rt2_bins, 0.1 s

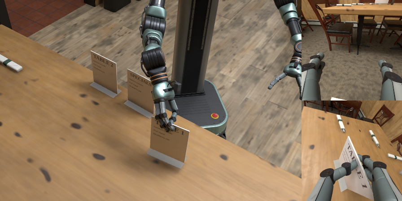R 801 -340 953, 75 16 -64, 50 -78 38, 0, tips 0 5 137, 12 16 149, -12 16 149. L 452 308 713, 71 -53 -47, -61 -79 -5, 126, tips 0 75 145, 12 -74 147, -12 -74 147. Camera 1600 -574 1858, -71 14 -69, 17 99 3

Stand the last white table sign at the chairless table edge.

0 114 138 128 129 128 123 255 128 128 128 128 128 128 128 128 128 128 128 128 128 128 128 0 128 128 128 128 128 128 128 128 128
